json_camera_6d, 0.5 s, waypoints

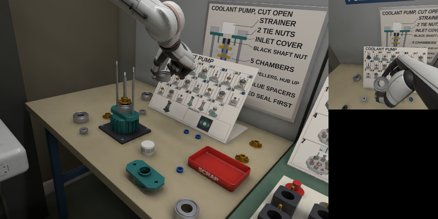R -1 -135 873, -39 52 76, 81 -19 55, 33, tips 21 29 176, 22 104 178, 9 64 89, -14 61 80, -31 59 72. Base. Camera 457, 7 -91 -41
{"arm": {"position": [-0.001, -0.135, 0.873], "rotation": [-0.436, -0.830, 0.348, 0.811, -0.194, 0.552], "gripper": 0.033, "thumb": [0.021, 0.029, 0.176], "index": [0.022, 0.104, 0.178], "middle": [0.009, 0.064, 0.089], "ring": [-0.014, 0.061, 0.080], "little": [-0.031, 0.059, 0.072]}, "base": [0.000, 0.000, 0.000]}

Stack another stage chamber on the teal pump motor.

{"arm": {"position": [-0.055, -0.190, 0.815], "rotation": [-0.643, -0.756, 0.127, 0.529, -0.318, 0.787], "gripper": 0.018, "thumb": [0.023, 0.045, 0.174], "index": [0.023, 0.089, 0.175], "middle": [0.009, 0.064, 0.089], "ring": [-0.015, 0.061, 0.080], "little": [-0.030, 0.059, 0.073]}, "base": [0.000, 0.000, 0.000]}
